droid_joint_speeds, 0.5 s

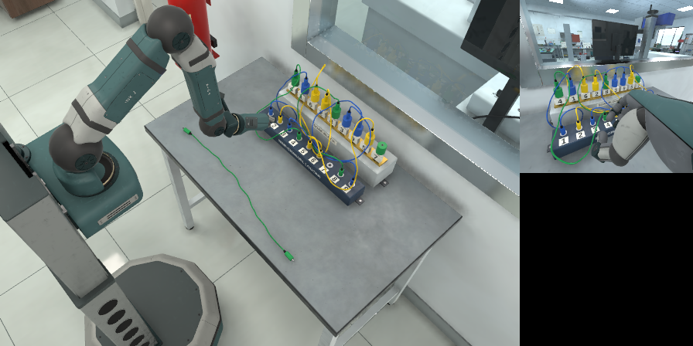R joints 7 49 126 -48 52, 589 -33 983, 47 41 -78, 69 -72 3, 12, tips 18 28 107, 17 67 107, 6 44 74. Torso joints 805. Base. Camera -70 -766 2125, 38 42 -82, 73 -68 -1

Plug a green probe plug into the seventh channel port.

[-0.37, 0.25, 0.07, -0.19, -0.16, 0.87, 0.000, 0.000, 0.000, 0.000, 0.000, 0.000, 0.000, 0.000, 0.000, 0.000, 0.000, 0.000, 0.000]
